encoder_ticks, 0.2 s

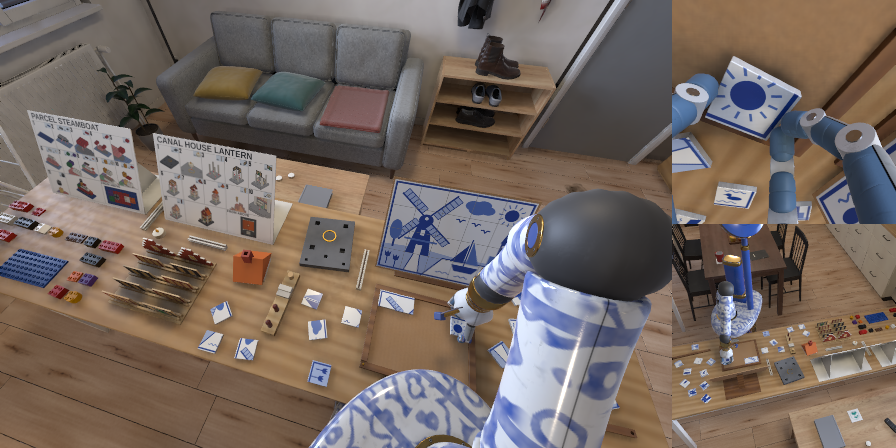R joints -40 35 -17 131 25 10 -29, 402 127 42, 13 -4 -99, 85 51 9, 33, tips 0 -58 148, 5 4 145, -9 3 147. Torso joints 534. Base. Head 45 54. Camera -8 203 789, 42 42 -81, 71 -71 0
1598,2448,1851,3537,2329,2166,1718,33,0,-58,148,5,4,145,-9,3,147,534,0,0,2048,2560,2658

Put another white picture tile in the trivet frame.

1603,2463,1858,3527,2332,2161,1718,18,0,-54,149,2,1,143,-7,2,146,534,0,0,2048,2560,2658
